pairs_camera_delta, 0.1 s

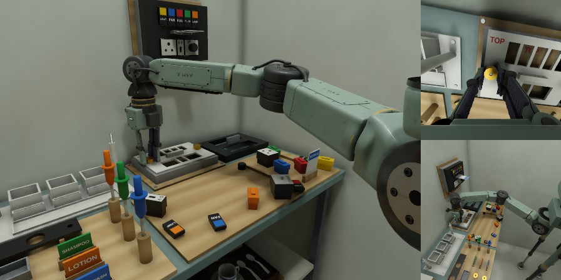R -179 48 741, 0 94 33, 67 -25 70, 25. Base. Camera 343, -1 -95 -32

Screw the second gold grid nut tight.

position x=+1 y=+0 z=+0 rotation rx=+0.2 ry=+26.0 rz=+8.9 grip=-9
